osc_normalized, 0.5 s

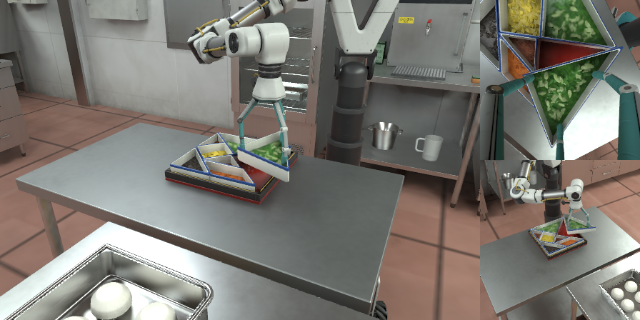R 447 -307 111, 0 0 -100, 0 100 0, 145, tips 0 -69 202, 72 41 199, -74 43 199. Base. Camera 1389 -301 531, -90 -8 -44, -8 100 -1

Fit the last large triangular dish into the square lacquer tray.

[-0.157, -0.066, -0.014, 0.012, 0.011, -0.389, -1.00, 0.000, 0.000, 0.000, 0.001, 0.006, -0.004, 0.012, -0.013, 0.011, 0.000, 0.000, 0.000]
